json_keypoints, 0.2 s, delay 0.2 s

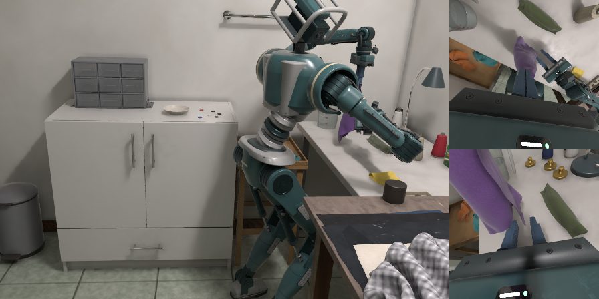R 424 33 863, 39 75 -53, 89 -46 0, 25. L 427 108 1077, 0 0 -100, 0 -100 0, 1. Base. Camera -842 -1400 1416, 36 87 -35, 93 -37 4
{"right": {"points": [377.6, -57.1, 927.3, 404.4, 43.5, 863.3, 444.5, 22.5, 863.2]}, "left": {"points": [426.3, 108.8, 1196.5, 426.5, 97.6, 1076.6, 426.6, 118.9, 1076.5]}, "base": [0.0, 0.0, 0.000]}

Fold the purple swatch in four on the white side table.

{"right": {"points": [388.1, -34.6, 915.1, 415.0, 66.0, 851.2, 455.1, 45.0, 851.1]}, "left": {"points": [426.3, 108.8, 1196.6, 426.5, 98.2, 1076.6, 426.6, 118.2, 1076.5]}, "base": [-0.1, 0.0, 0.000]}
